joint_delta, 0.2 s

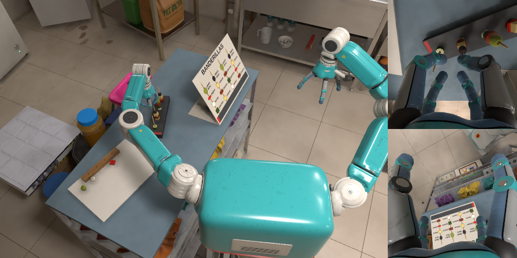R joints 116 55 -69 78 -62 115 146, 441 -206 435, 0 0 -100, 0 100 0, 126, tips 0 -73 123, 72 0 123, 0 72 123, -72 0 123. L joints 78 69 -70 53 -85 92 27, 548 527 172, 1 -1 -100, 90 44 1, 26, tips 0 19 123, 20 0 124, 0 -20 123, -20 0 123. Torso joints 482. Base. Camera -491 124 1313, 61 11 -78, 12 -99 -5

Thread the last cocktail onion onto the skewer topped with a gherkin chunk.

R499501500500499499499500 L453599513615524488499504t500502500i502500500m500498500r497500500
